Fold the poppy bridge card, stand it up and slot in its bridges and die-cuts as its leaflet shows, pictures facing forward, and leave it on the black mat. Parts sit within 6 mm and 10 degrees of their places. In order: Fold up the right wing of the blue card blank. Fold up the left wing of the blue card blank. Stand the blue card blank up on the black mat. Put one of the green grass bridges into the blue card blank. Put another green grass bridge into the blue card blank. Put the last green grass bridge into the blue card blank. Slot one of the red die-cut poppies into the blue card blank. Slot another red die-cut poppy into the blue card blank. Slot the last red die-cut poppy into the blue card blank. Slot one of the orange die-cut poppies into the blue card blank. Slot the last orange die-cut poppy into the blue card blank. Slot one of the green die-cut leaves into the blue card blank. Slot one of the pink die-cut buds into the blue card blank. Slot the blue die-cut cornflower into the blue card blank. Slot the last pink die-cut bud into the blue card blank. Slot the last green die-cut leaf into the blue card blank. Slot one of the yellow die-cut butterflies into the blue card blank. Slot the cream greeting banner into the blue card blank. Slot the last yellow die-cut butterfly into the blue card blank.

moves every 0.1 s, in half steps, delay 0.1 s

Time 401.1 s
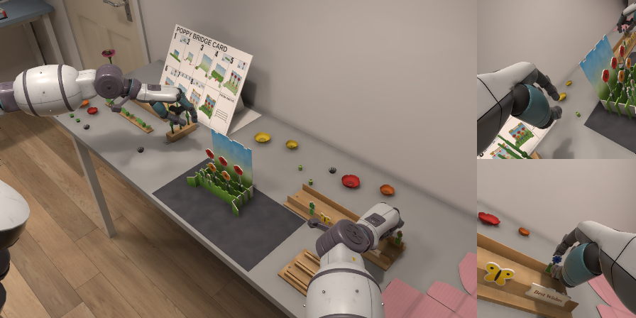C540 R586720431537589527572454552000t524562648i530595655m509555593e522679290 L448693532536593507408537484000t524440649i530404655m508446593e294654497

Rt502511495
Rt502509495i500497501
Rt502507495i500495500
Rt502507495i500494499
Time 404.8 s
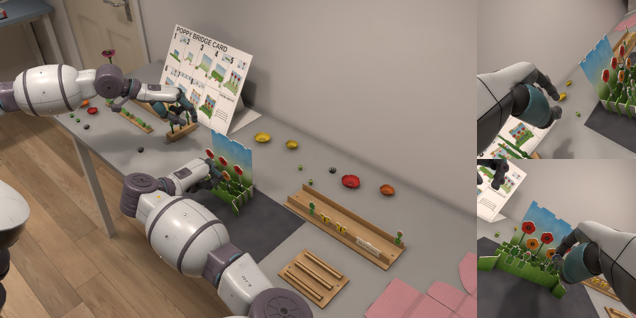C540 R472709470541586532567449553000t528576640i530589655m509555593e510685351 L447693532536593507408537484000t524440649i530404655m508446593e294654497

R504514538
hold
R503498500
R500498500503500500500
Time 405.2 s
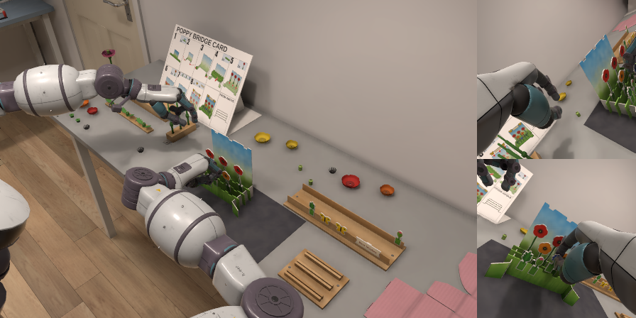C540 R472711477541586531567449553000t528576640i530589655m509555593e506686358 L448693532536593507408537484000t524440649i530404655m508446593e294654497

hold
hold
R500502500499506504500
R499502502500514507500
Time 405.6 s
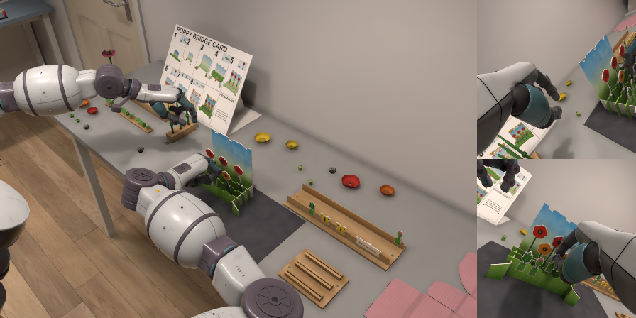C540 R472711477541586532568448552000t528576640i530589655m509555593e506686357 L448693532536593507408537484000t524440649i530404655m508446593e294654497

R498502503500518510500
R499504502500518510500
R499512502
R500516503500504500500e496504505
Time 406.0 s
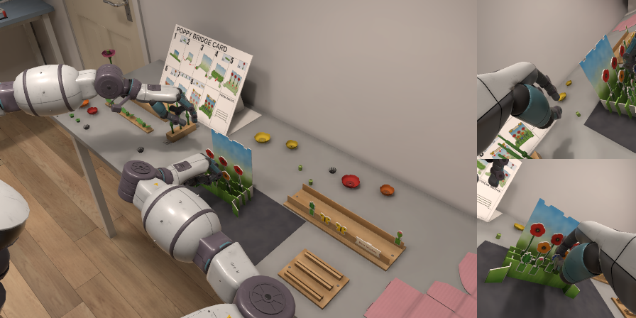C540 R472712477538588527577454544000t528576640i530589655m509555593e503690362 L447693532536593507408537484000t524440649i530404655m508446593e294654497

R506512505e500498503
R510506507
R504508505
R500514500
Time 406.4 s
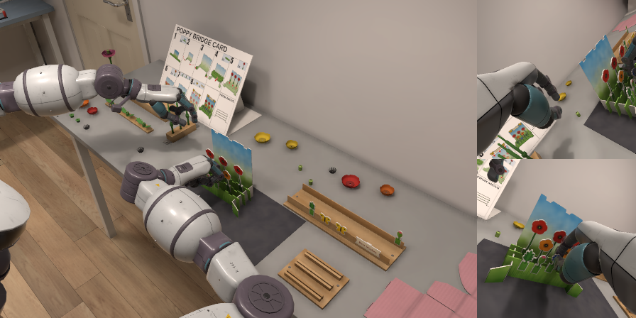C540 R473715478539588527577453543000t527576640i531589655m509555593e502690362 L448693532536593507408537484000t524440649i530404655m508446593e294655497

R498518499
R500518500
hold
R501504498
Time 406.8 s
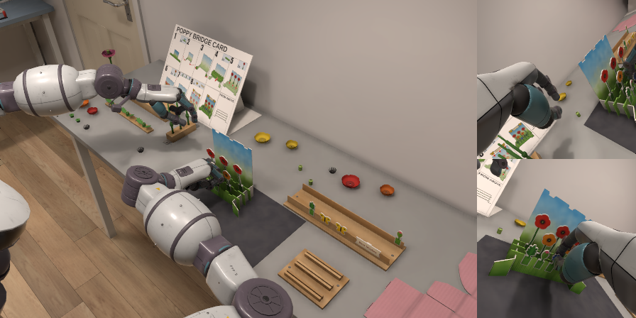C540 R473718478539588527577453543000t528576640i531589655m509555593e501692362 L448693532536593507408537484000t524440649i530404655m508446593e294655497

hold
hold
Rt498489506i500504500
hold
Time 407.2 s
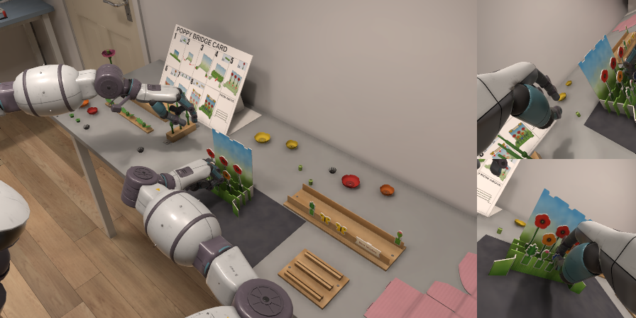C540 R473718478539588527577453543000t528576640i531589655m509555593e502693362 L447693532536593507408537484000t524440649i530404655m508446593e294655497

Rt498489506i500504500
Rt497489505i499504500
Rt498492504i499504500
hold
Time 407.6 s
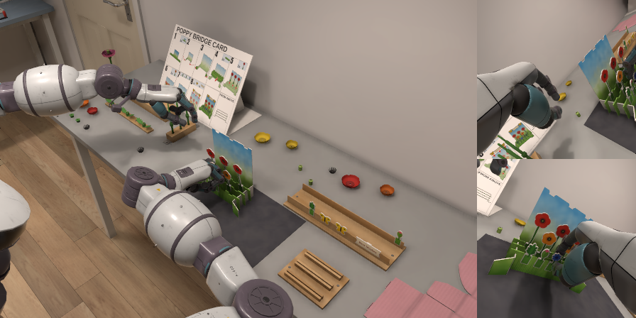C540 R473718478539588527577453543000t525562648i530594655m509555593e502693362 L448693532536593507408537484000t524440649i530404655m508446593e294655497

Rt500499501i500501500
hold
hold
R497494498
R496486495i500500499
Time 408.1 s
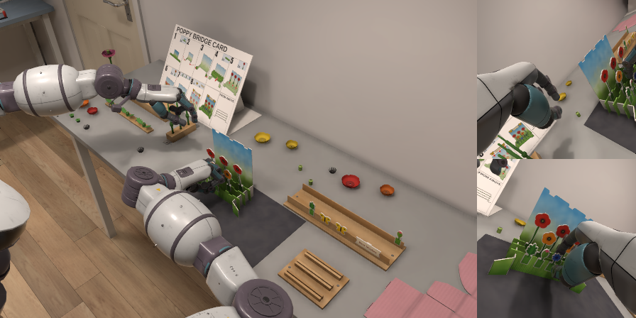C540 R473718478539588527577453543000t524559650i530596655m509555593e502693362 L448693532536593507408537484000t524440649i530404655m508446593e294655497

R498476496e504484501
R500470493e507480500
R497460470e514480488
R503458450e524482471
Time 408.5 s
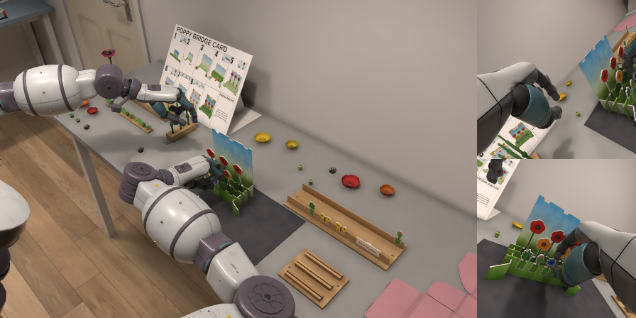C540 R472713476539588527577453543000t524559650i530596654m509555593e502690362 L447693532536593507408537484000t524440649i530404655m508446593e294654497

R541470448500498500500e537484445
R585492457e546490419
R606502462497498500500e546492409
R608502463e543490407
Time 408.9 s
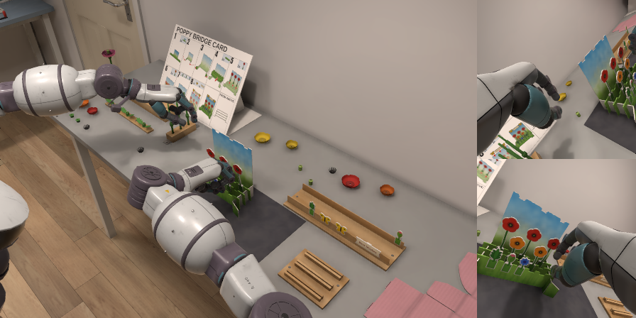C540 R484708466538588527577453544000t524559650i530596654m509555593e510687350 L447693532537593507409537484000t524440649i530404655m508446593e294654497

R603500463500496500500e537490408
R603500463e533490407
R604502461498498499500e527490410
R606502462498498499500e522488414
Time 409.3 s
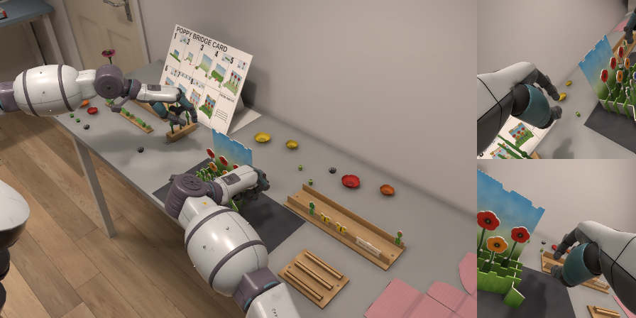C540 R507708457538589527576454546000t524559650i530596654m509555593e518685330 L447693532537593507408537484000t524440649i530404655m508446593e294654497

R605502464500496500500e518488416
R603500463e515488421
R604500461500498500500e511490426
R604502461498498499500e509490429
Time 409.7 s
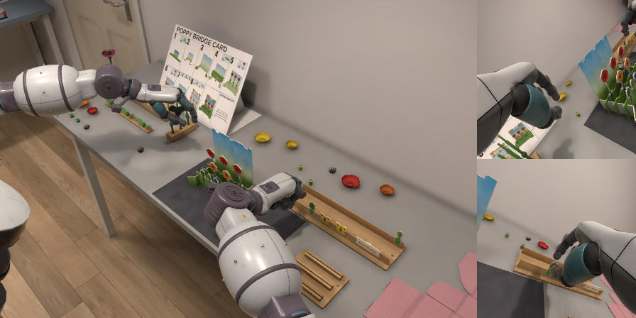C540 R532708448538589527575454548000t524559650i530596654m509555593e522681309 L448693532537593507408537484000t524440649i530404655m508446593e294654497

R603502463500496500500e505488434
R603500463500496500500e503488440
R604500461e501488446
R604502461500498500500e501490453
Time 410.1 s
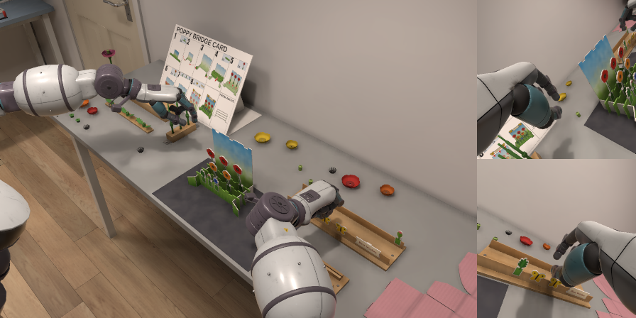C540 R552709440537589526574455550000t524559650i530596654m509555593e523679298 L448693532536593507408537484000t524440649i530404655m508446593e294654497

R605502464500496500500e500488457
R605502464e499488464
R605504464501498498500e498492469
R599510465e500494477
